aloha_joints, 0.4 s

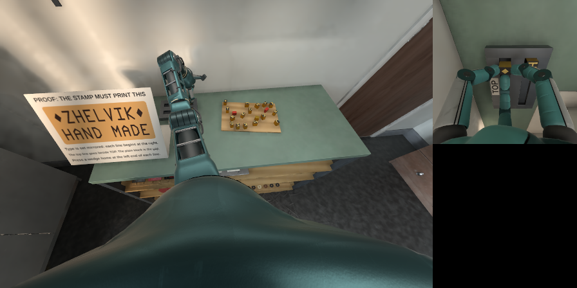R joints -11 63 47 -26 -79 -141, 708 77 56, 0 0 -100, -86 50 0, 13, tips 0 -19 152, 17 10 152, -5 3 146. Torso joints 501. Base. Camera 97 -7 599, 50 -5 -86, -11 -99 0
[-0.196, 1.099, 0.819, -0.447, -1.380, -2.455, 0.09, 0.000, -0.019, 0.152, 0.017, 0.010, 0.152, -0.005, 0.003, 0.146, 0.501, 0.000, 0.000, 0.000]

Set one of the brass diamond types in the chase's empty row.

[-0.193, 1.072, 0.828, -0.450, -1.355, -2.448, 0.00, 0.000, -0.008, 0.148, 0.004, 0.003, 0.146, -0.004, 0.002, 0.146, 0.501, 0.000, 0.000, 0.000]
